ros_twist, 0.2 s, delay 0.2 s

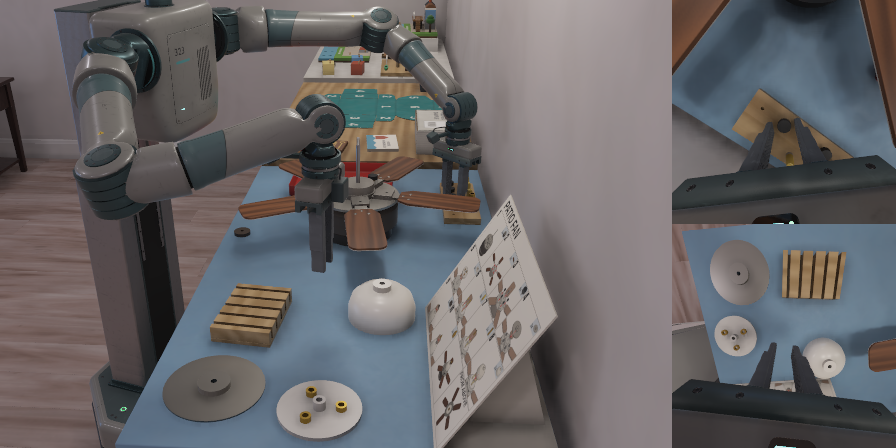R 604 -400 198, 0 0 -100, -4 100 0, 28. L 712 308 38, 0 1 -100, -87 50 0, 38. Base. Camera 994 -1384 771, -31 85 -43, 94 34 -1

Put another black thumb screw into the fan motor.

right_twist: {linear: {x: 0.000, y: 0.000, z: 0.000}, angular: {x: 0.00, y: 0.00, z: 0.00}}
right_gripper: {position: 0.028}
left_twist: {linear: {x: 0.001, y: -0.003, z: 0.045}, angular: {x: 0.00, y: 0.00, z: 0.00}}
left_gripper: {position: 0.000}
cmd_vel: {linear: {x: 0.000, y: 0.000}, angular: {z: 0.00}}
